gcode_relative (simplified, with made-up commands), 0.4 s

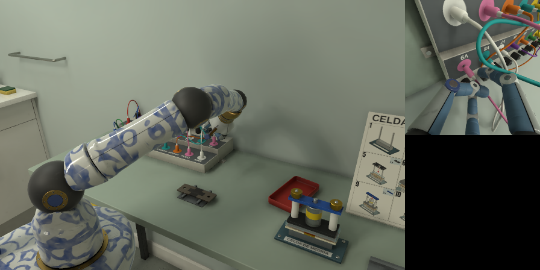R 724 17 94, 36 56 -75, 41 63 66, 24, tips 0 22 120, 17 10 147, -17 9 147. Base. Camera -259 -603 626, 75 52 -41, 55 -83 -5

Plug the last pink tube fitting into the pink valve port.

G91 G1 X0.0 Y0.0 Z0.0 A0.0 B0.0 C0.0 S0.0
M100 (index) -13.2 -7.4 -2.4
M100 (middle) 13.2 -7.1 -2.3
